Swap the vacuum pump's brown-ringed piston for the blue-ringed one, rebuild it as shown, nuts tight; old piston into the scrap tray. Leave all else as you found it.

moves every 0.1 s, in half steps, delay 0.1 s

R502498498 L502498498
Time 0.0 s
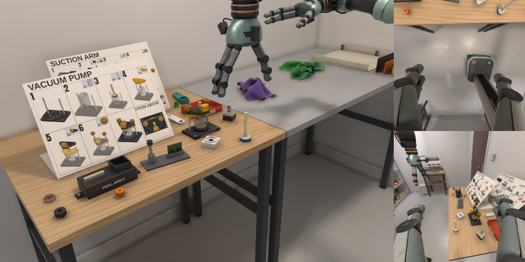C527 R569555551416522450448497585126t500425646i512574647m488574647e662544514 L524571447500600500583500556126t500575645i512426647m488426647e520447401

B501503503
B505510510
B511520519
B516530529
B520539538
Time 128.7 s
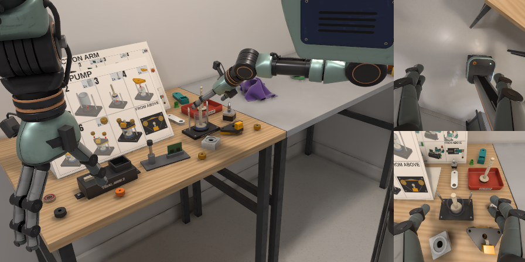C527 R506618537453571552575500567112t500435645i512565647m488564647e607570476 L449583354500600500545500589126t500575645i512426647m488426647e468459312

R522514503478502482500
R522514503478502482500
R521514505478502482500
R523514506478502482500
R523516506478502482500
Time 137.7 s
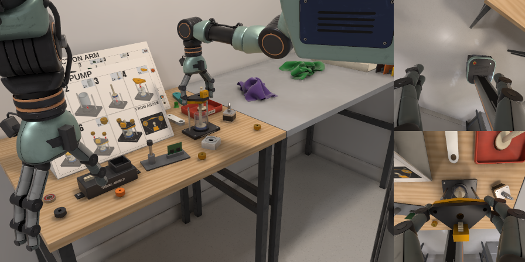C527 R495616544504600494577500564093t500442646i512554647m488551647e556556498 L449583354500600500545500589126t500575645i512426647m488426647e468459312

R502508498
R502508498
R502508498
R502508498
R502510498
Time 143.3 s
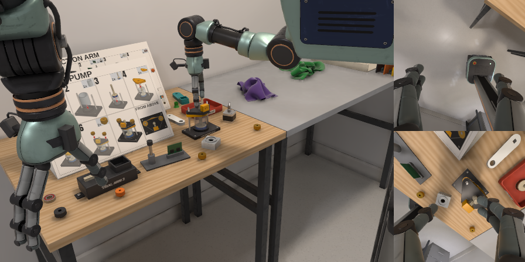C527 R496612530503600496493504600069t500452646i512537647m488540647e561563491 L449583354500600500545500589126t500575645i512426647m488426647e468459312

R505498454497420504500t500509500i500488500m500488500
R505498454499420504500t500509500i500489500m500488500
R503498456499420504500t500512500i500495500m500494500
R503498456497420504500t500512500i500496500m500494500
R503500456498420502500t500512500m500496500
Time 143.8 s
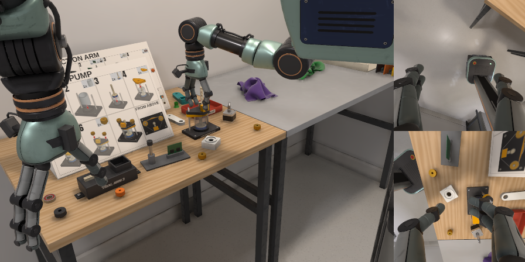C527 R496612518502600497429504570040t500468646i512525647m488526647e564568483 L449583354500600500545500589126t500575645i512426647m488426647e468459312

R505500456500420502500t500502499i500496499m500495499
R505498456499422504500t500503500i500499500m500498500
R505500456499422504500t500504499i500498499m500497499
R505502456500420502500t500510498i500495499m500494498
R505506456500420502500t500501500i500499500m500499500
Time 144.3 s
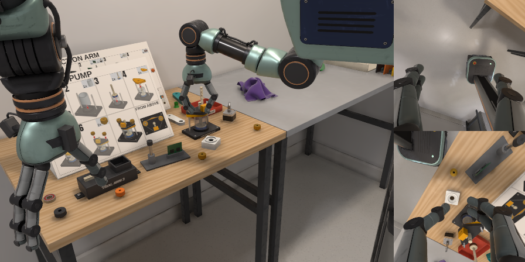C527 R497613507501600498400501506027t500477645i512521646m488521646e565572473 L449583354500600500545500589126t500575645i512426647m488426647e468459312

R503510456500420502500t500499501i500502501m500502501
R505516458500420502500m500504501
R504520462500420502500
R503526468500420502500
R502532474500422502500
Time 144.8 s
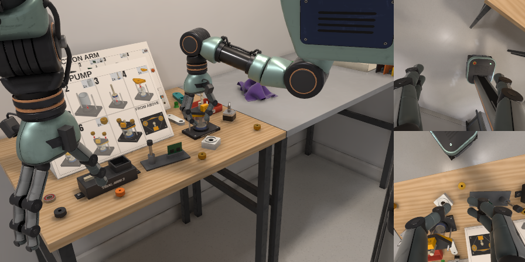C527 R497617497501600499421500439030t500476646i512523647m488523647e567574463 L449583354500600500545500589126t500575645i512426647m488426647e468459312

R503538478500420500500
R504540485502420500500
R504540490502420502500
R503542494500420502500
R502538498500428502500
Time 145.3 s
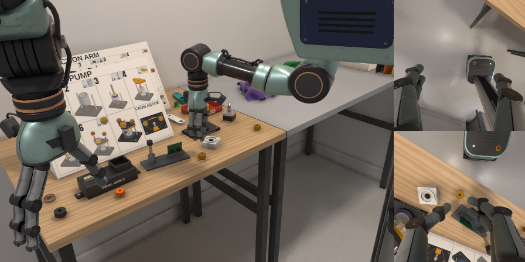C527 R497628493501600500481500402030t500476646i512523647m488523647e568575458 L449583354500600500545500589126t500575645i512426647m488426647e468459312

R502532500500436502500
R502526500502450500500
R502516500502466500500
R502508498500482500500
hold
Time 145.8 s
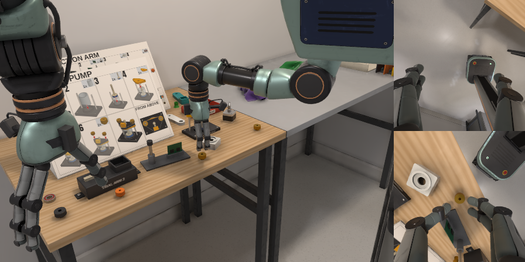C527 R497635493500600500521500402030t500476646i512523647m488523647e568575457 L449583354500600500545500589126t500575645i512426647m488426647e468459312

R502500500500498502500
hold
R504498501500500500500
hold
R502498500
hold
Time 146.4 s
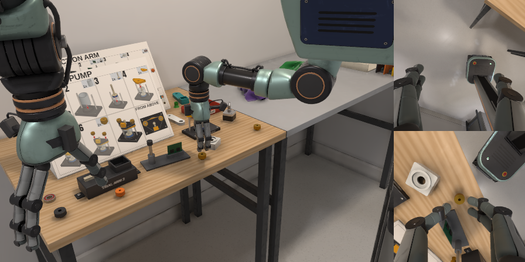C527 R497635493500600500522500402030t500476646i512523647m488523647e569575457 L449583354500600500545500589126t500575645i512426647m488426647e468459312

R502502500t500501500i500499500
R504520503m500499500
R505540505
R505546505
R502538502
R502522500
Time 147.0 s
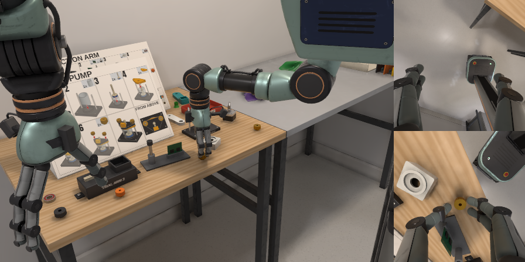C527 R497643493500600500522500402028t500476646i512522647m488522647e568575458 L449583354500600500545500589126t500575645i512426647m488426647e468459312

R502506500
hold
hold
Rt500506500i500495500m500495500
hold
Ri500495500m500495500
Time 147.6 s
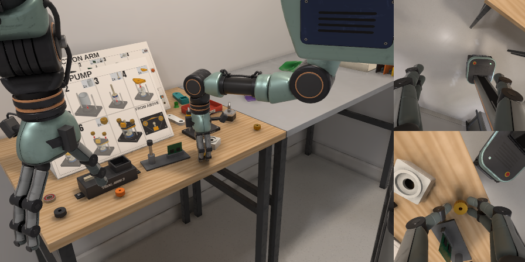C527 R497644493500600500522500402024t500479646i512520647m488520647e568575458 L449583354500600500545500589126t500575645i512426647m488426647e468459312

Rt500504500i500495500m500495500
Rt500504498i500497499m500497499
Rt500508497i500495498m500495498
Rt500511495i500493497m500493497
hold
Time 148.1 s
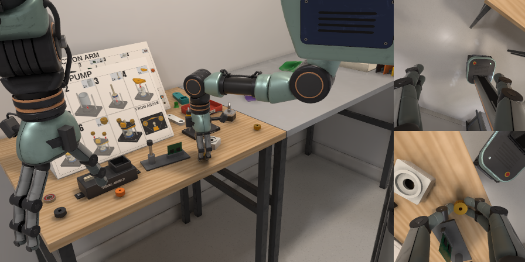C527 R497644493500600500522500402017t500483645i512517646m488518646e568575458 L449583354500600500545500589126t500575645i512426647m488426647e468459312

Rt500511496i500492497m500492497
Rm500491497
hold
hold
R502474500
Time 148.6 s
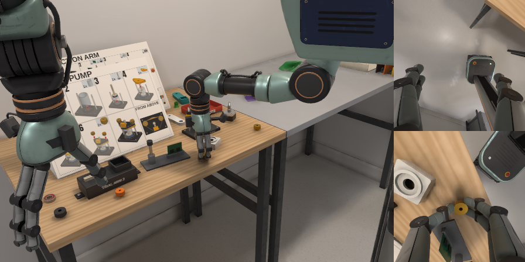C527 R497644493500600500522500402017t500483645i512516646m488518646e568575458 L449583354500600500545500589126t500575645i512426647m488426647e468459312

R502450500
R502434502500494500500
R503428505500490500500
R504432511500488500500
R503440517500490500500
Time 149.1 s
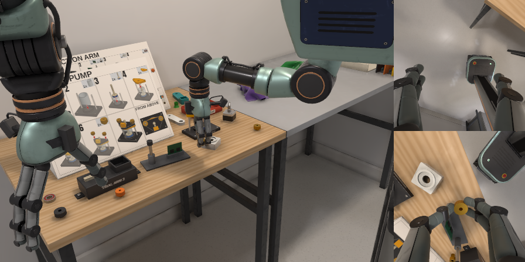C527 R498629494500600500527501404016t500483645i512516646m488518646e569575459 L449583354500600500545500589126t500575645i512426647m488426647e468459312

R504446525500490500500
R504450529498490500500
R506456537498490500500
R505462543500490500500
R506466550500490500500
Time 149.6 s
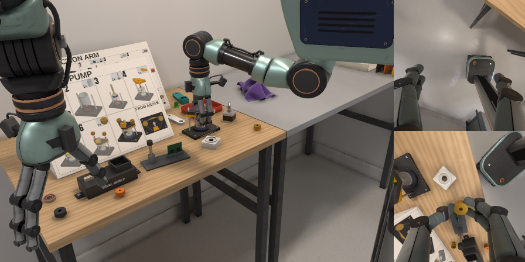C527 R498617503500600500536500407016t500483645i512516646m488518646e569574468 L449583354500600500545500589126t500575645i512426647m488426647e468459312

R507470556500488500500
R508474564500488500500
R509478572500488500500
R508484578500486500500
R509490582500486500500
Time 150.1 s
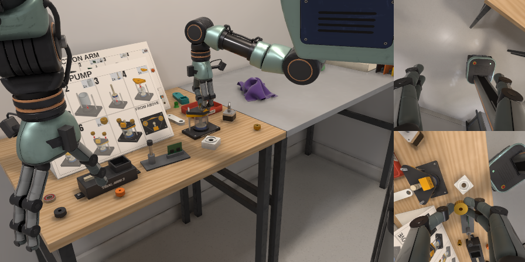C527 R500611520500600500546500411016t500483645i512516646m488518646e569569484 L449583354500600500545500589126t500575645i512426647m488426647e468459312

R511492595500484500500
R511494601500482502500
R511496599500482502500
R511498585502486500500
R508496564502488500500
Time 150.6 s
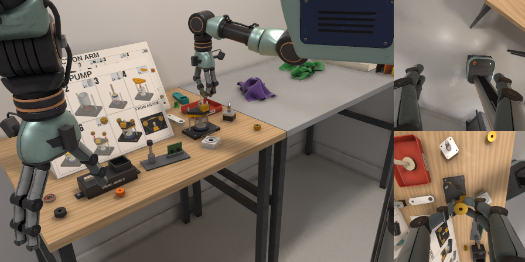C527 R502610545500600499558500419016t500483645i512516646m488518646e567559499 L449583354500600500545500589126t500575645i512426647m488426647e468459312

R505496543502492500500
R505496523502496500500
R503498509
hold
hold
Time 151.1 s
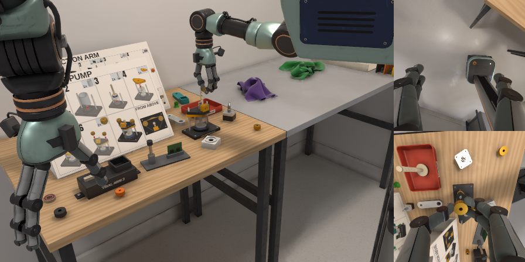C527 R503610551500600500562500421016t500483645i512516646m488518646e566557502 L449583354500600500545500589126t500575645i512426647m488426647e468459312

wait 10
R502498498
R502504498
R504508499
R506510499
R504508499
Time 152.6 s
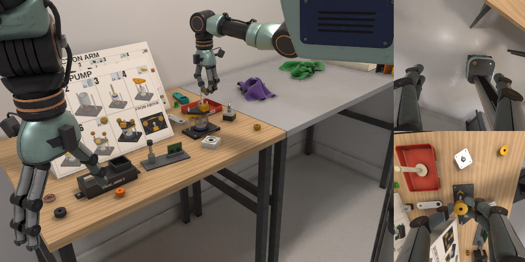C527 R503612551500600500562500421016t500483645i512516646m488518646e566557502 L449583354500600500545500589126t500575645i512426647m488426647e468459312

R502510498t500509497m500490497
R502510498
R502510498
R502508500
R502508500
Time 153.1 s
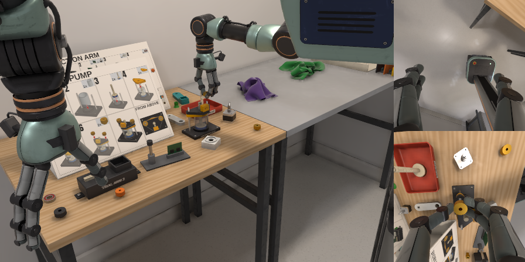C527 R503615551500600500562500421017t500483645i512516646m488517646e566557501 L449583354500600500545500589126t500575645i512426647m488426647e468459312

R502508500
R502510498
R502510498
R502508498
R502508498
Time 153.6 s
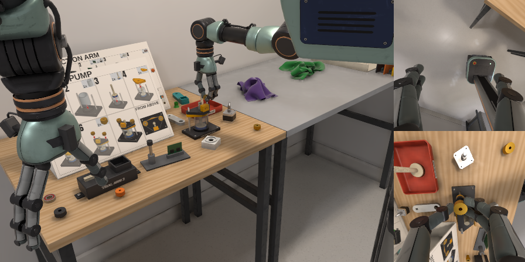C527 R503618551500600500562500421017t500483645i512516646m488517646e565558501 L449583354500600500545500589126t500575645i512426647m488426647e468459312

R502510498
R502510498
R502506500
R502502500
hold
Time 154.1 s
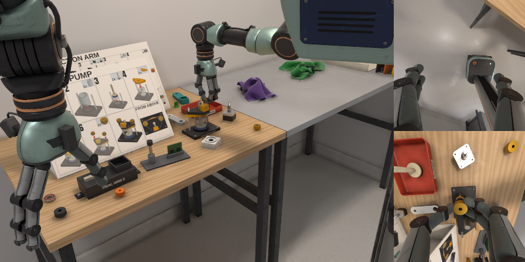C527 R503620551500600500562500421017t500483645i512516646m488517646e565558500 L449583354500600500545500589126t500575645i512426647m488426647e468459312

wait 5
R502496500
hold
hold
R502496500500502500500
R500496498500508500500
R500496498500518500500
R500496498500530500500
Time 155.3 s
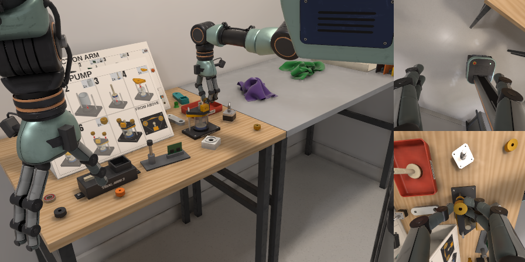C527 R503621551500600500557500418017t500483645i512516646m488517646e565558500 L449583354500600500545500589126t500575645i512426647m488426647e468459312

R502496498500552502500
R502496500500572502500
R502496500500592500500
R502496498500604500500
R502496498500612500500
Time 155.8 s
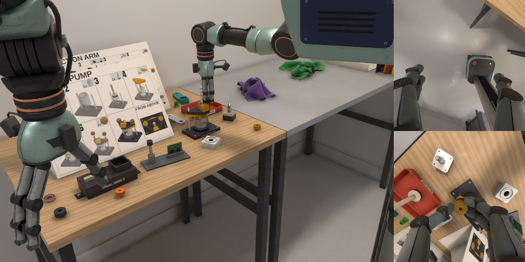C527 R503621551500600500492500400017t500483645i512516646m488517646e565558500 L449583354500600500545500589126t500575645i512426647m488426647e468459312

R502496500500614500500
R502496500500616500500
R502496498500614500500
R502496498500614500500
R502496500500612500500t500510496i500494498
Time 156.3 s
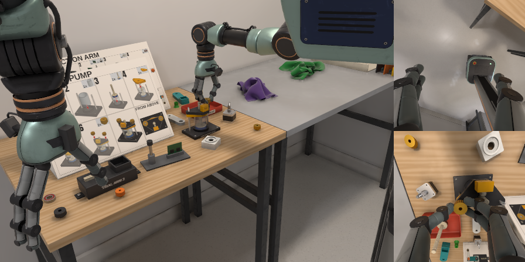C527 R504620550500600500411500455017t500483645i512516646m488517646e566558500 L449583354500600500545500589126t500575645i512426647m488426647e468459312

R502496500500614500500
R502496500500612500500
R502496500500612500500
R502496500500616500500
R502496500500612500500
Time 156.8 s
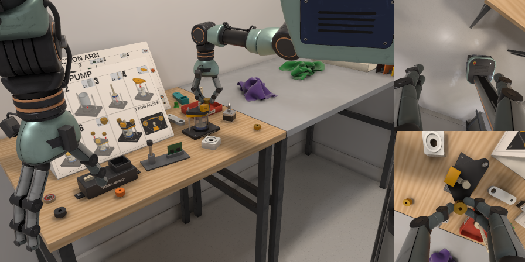C527 R503621550500600499415500553017t500482645i512516646m488517646e566558500 L449583354500600500545500589126t500575645i512426647m488426647e468459312

R502496500500614500500
R502496500500612500500
R502496500500616500500
R502496500500616498500
R502496500500612498500
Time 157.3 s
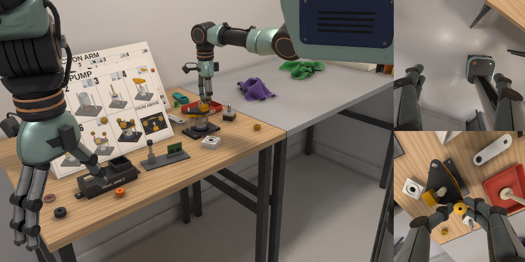C527 R503621550500600499500501600017t500482645i512516646m488517646e565558500 L449583354500600500545500589126t500575645i512426647m488426647e468459312

R502496500500614500500
R502496500500614500500
R502496500500614500500
R502496500500614500500
R502496500500614500500
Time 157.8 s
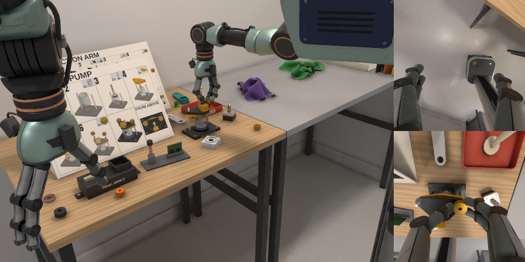C527 R503621550500600499585501552017t500482645i512516646m488517646e565558500 L449583354500600500545500589126t500575645i512426647m488426647e468459312

R502496500500614500500
R502494500500612500500
R502494500500604500500
R502496500500570500500
hold
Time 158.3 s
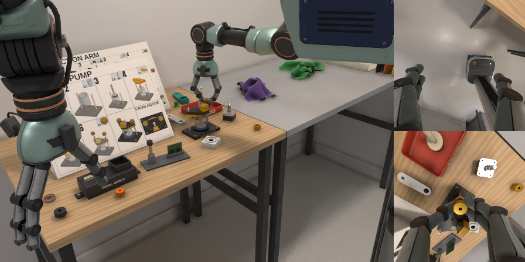C527 R503621551500600499594500466017t500483645i512516646m488517646e565558500 L449583354500600500545500589126t500575645i512426647m488426647e468459312

hold
R502494498500500500500
hold
hold
R500494498500486500500t500508497i500496499m500493497
R500492498500470500500t500503499i500499500m500498499
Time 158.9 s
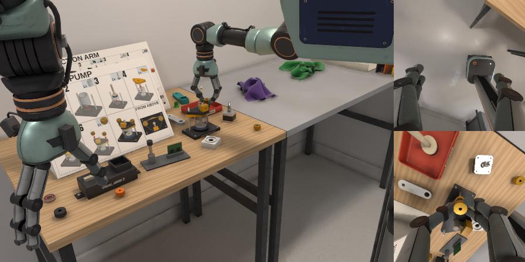C527 R503621551500600499594500467017t500483645i512516646m488517647e565558500 L449583354500600500545500589126t500575645i512426647m488426647e468459312

R500492498502448500500t500499500i500501500m500501500
R503490496502428500500t500498500i500502500m500502500
R503490496500408500500t500497500i500502500m500502500
R505492497500394500500
R502496498500388500500t500498500
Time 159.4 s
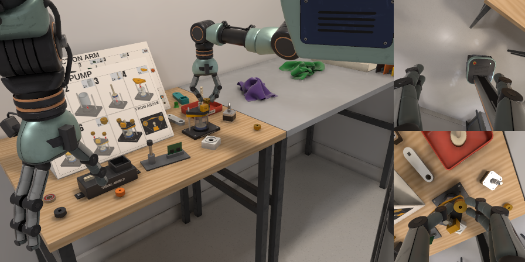C527 R503619550500600500594500535023t500479646i512519647m488520647e565558500 L449583354500600500545500589126t500575645i512426647m488426647e468459312

R504496499500388500500i500501500
R502496498500384500500i500501500
R505496497500386500500i500501500
R505498497500388500500i500501500
R504498499500386500500
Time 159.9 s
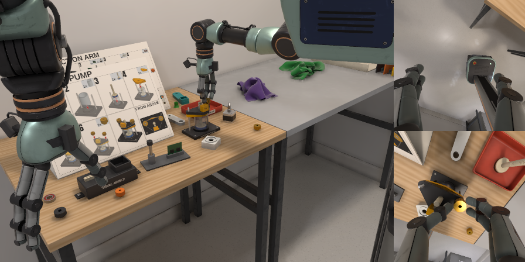C527 R503618550500600500519500598025t500478646i512520647m488520647e566558500 L449583354500600500545500589126t500575645i512426647m488426647e468459312

R504498501500388500500
R504498501500388500500
R504498501500386500500
R504498499500386500500
R504496501500386500500
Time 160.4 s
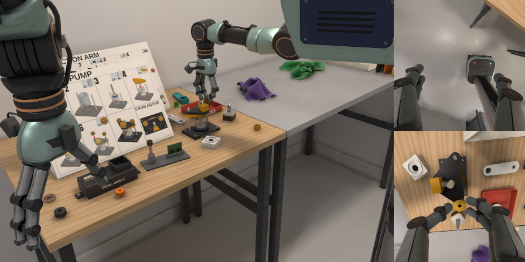C527 R504618550500600500427500568025t500478646i512520647m488520647e566558500 L449583354500600500545500589126t500575645i512426647m488426647e468459312

R502496500500386500500
R502496500500386500500
R502498500500386500500
R502498500500386500500
R502498500500388500500
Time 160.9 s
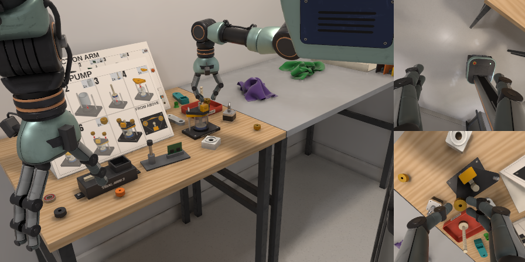C527 R504618551500600500404500472025t500478646i512520647m488520647e566558501 L449583354500600500545500589126t500575645i512426647m488426647e468459312

R502500500500388500500
R500500500500386500500
R500500500500386500500
R500500500500388500500
R500502500500388500500
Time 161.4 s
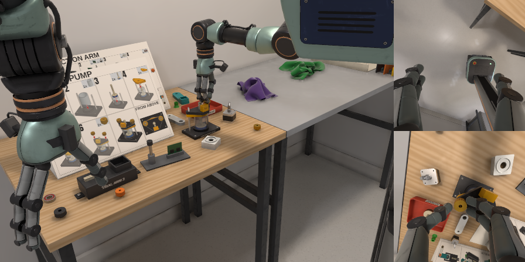C527 R503619551500600500473500404025t500478646i512520647m488520647e565558501 L449583354500600500545500589126t500575645i512426647m488426647e468459312

R500502500500388502500
R500500498500386502500
R502500498500396500500
R500500498500432500500
R500498498500474500500
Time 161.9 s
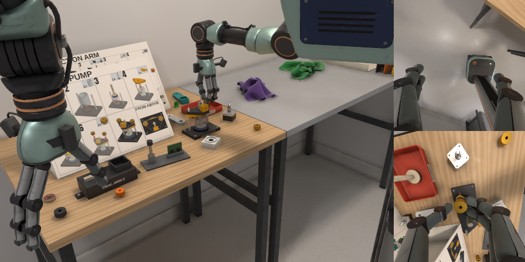C527 R503620551500600499558500419025t500478646i512520647m488520647e565558500 L449583354500600500545500589126t500575645i512426647m488426647e468459312

hold
hold
Rt500505500i500495500m500495500
R504500501502502500500i500494500
R504500501502512500500t500505500m500495500
R502498500500528500500t500503499i500498499m500497499
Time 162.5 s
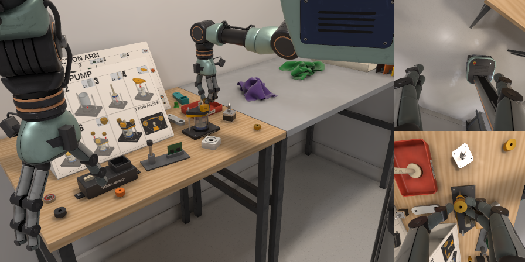C527 R503620551500600500559500419019t500481646i512517647m488518647e565558500 L449583354500600500545500589126t500575645i512426647m488426647e468459312

R502498500500552500500t500507497i500496498m500494498
R502500500500574500500t500510495i500493496m500491496
R504498501500594500500i500493497
R504498499500604500500t500511496i500491497m500490497
R504498499500612500500
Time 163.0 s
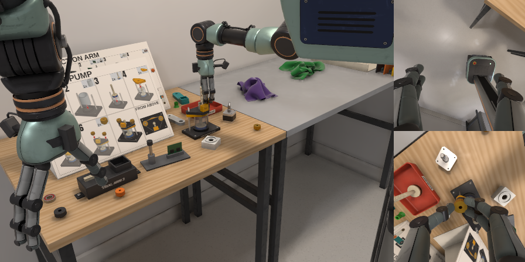C527 R503620551500600500502500400017t500483645i512517646m488517646e565558500 L449583354500600500545500589126t500575645i512426647m488426647e468459312

R504496499500614500500
R504496499500612500500
R502498498500612500500
R502498498500612500500
R502498498500614500500
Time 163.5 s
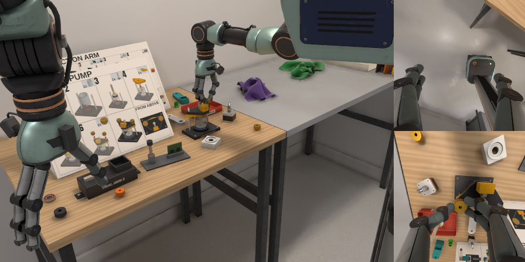C527 R504620551500600500416500445017t500483645i512516646m488517647e565558500 L449583354500600500545500589126t500575645i512426647m488426647e468459312

R502498498500616500500
R502498498500612500500
R502498498500612500500
R502498498500612500500
R500498498500616500500
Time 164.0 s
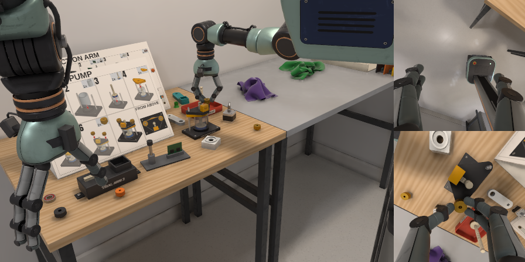C527 R504620550500600500410500543017t500483645i512516646m488516647e566558500 L449583354500600500545500589126t500575645i512426647m488426647e468459312

R500498498500614500500
R500498498500614500500
R500498500500612500500
R500498500500616500500
R500498500500614500500
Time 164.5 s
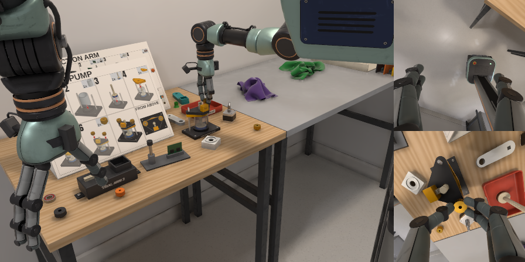C527 R503620550500600500490500600017t500482645i512516646m488516647e565558500 L449583354500600500545500589126t500575645i512426647m488426647e468459312

R500498500500612500500
R500498500500612500500
R502498500502616500500
R502498500502614500500
R502498502500612500500
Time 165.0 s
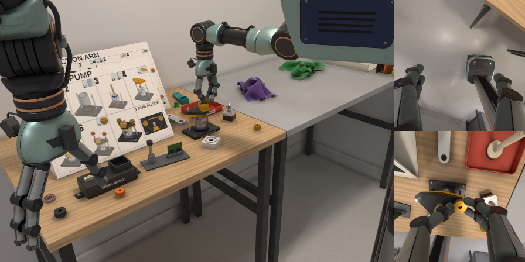C527 R503620550500600500580500560017t500482645i512516646m488516647e565558500 L449583354500600500545500589126t500575645i512426647m488426647e468459312

R502498502500614500500
R502498502500614500500
R502498502500608500500i500493498
R502498500500570500500
R502498500500526500500
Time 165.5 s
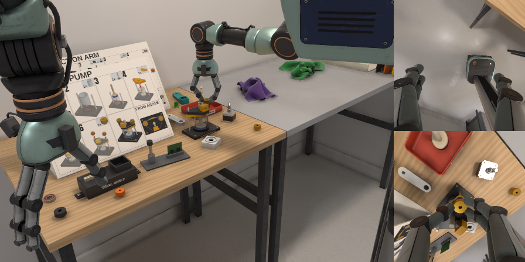C527 R503620551500600500595500468017t500483645i512516646m488517647e565558500 L449583354500600500545500589126t500575645i512426647m488426647e468459312

hold
hold
R502496500500486500500t500508497i500494498m500493497
R502494500500470500500t500503499i500498499m500498499
R502494498500448500500t500499500i500501500m500501500
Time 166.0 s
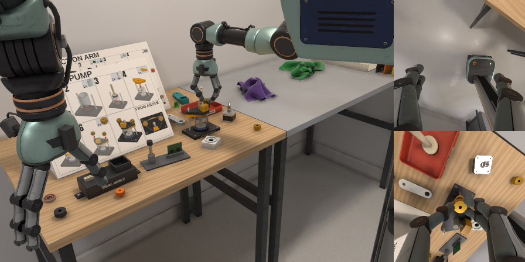C527 R503620551500600500595500470017t500483645i512516647m488517647e564558500 L449583354500600500545500589126t500575645i512426647m488426647e468459312

R502492498502428502500t500498500i500502500m500502500
R502492498500406502500t500497500i500503500m500503500
R502494498500394500500
R503498496500388500500t500498500m500502500
R503500496500386500500
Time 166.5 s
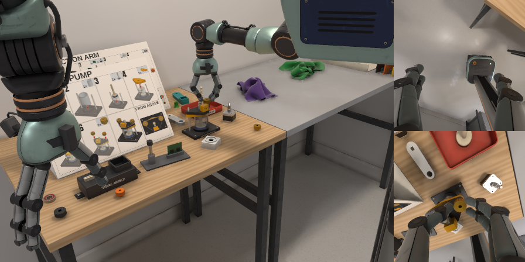C527 R503619550500600500590500544024t500479646i512520647m488520647e565558500 L449583354500600500545500589126t500575645i512426647m488426647e468459312

R503498496500386500500
R504498499500388500500
R504498499500386500500
R504498499500386500500
R504498499500386500500
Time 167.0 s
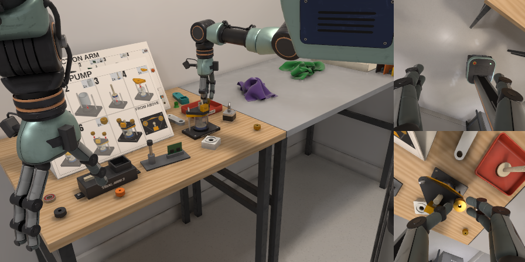C527 R503619550500600500510500600025t500478646i512520647m488521647e565558500 L449583354500600500545500589126t500575645i512426647m488426647e468459312

R504498499500386500500
R504498501500386500500
R504498501500388500500
R504498501500388500500
R502498500500386500500
